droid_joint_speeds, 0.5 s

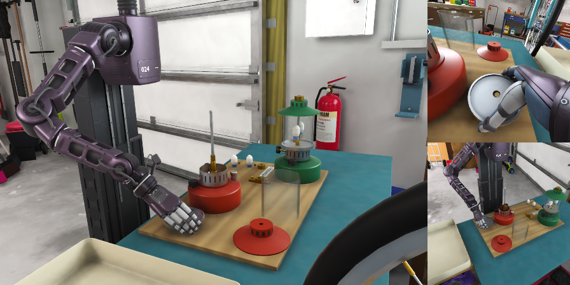R joints -9 55 -23 94 39 -19 56, 416 -298 850, 17 47 -87, 94 -34 0, 81, tips 14 -18 99, 18 99 99, 3 97 101, -10 93 101, -24 89 85. Torso joints 803. Base. Camera 866 -955 1281, -45 85 -28, 89 46 -4

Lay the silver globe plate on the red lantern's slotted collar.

[-0.04, 0.03, 0.07, 0.10, -0.02, -0.06, 0.04, 0.00, 0.000, 0.000, 0.000, 0.000, 0.000, 0.000, 0.000, 0.000, 0.000, 0.000, 0.000, 0.000, 0.000, 0.000, 0.000, 0.000, 0.000, 0.000, 0.000]
